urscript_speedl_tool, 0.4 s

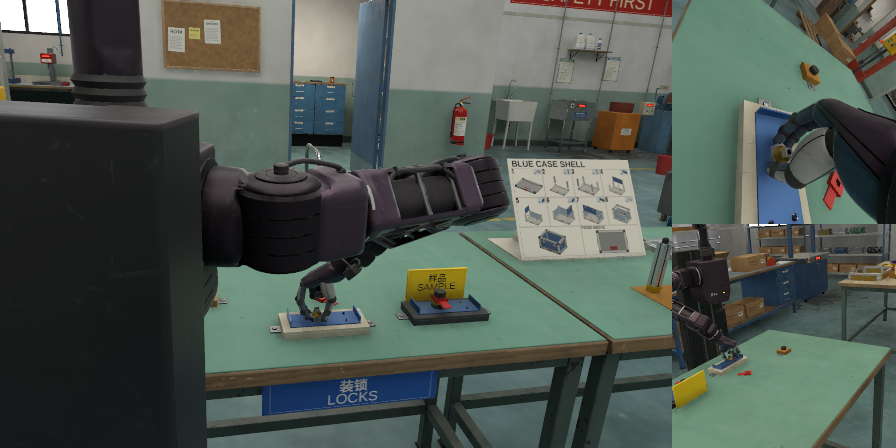R -15 473 914, 1 100 -1, -94 1 35, 20, tips 12 22 104, 20 53 104, 5 55 104, -8 33 50, -18 33 45. Base. Camera 504, 2 30 95, 100 -5 0

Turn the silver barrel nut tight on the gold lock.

speedl(in_tool([0.000, 0.001, 0.000, 0.00, -0.02, 0.55]), a=5)
rq_move(238)
set_thumb([0.000, 0.000, 0.000])
set_index([0.000, 0.000, 0.000])
set_middle([0.000, 0.000, 0.000])
set_ring([0.000, 0.001, -0.002])
set_little([-0.001, 0.003, -0.003])
set_base([0.000, 0.000, 0.000])
